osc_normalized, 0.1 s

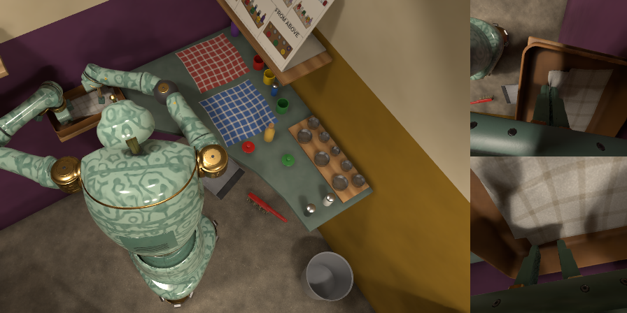R 594 203 33, 40 17 -90, -40 92 0, 27. L 437 320 40, 6 3 -100, 91 40 6, 2. Base. Camera -414 -213 1451, 40 -8 -91, -12 -99 3

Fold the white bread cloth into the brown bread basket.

[0.004, 0.001, -0.013, 0.000, 0.000, 0.000, 0.50, 0.000, 0.000, 0.000, 0.000, 0.000, 0.000, 0.97, 0.000, 0.000, 0.000]
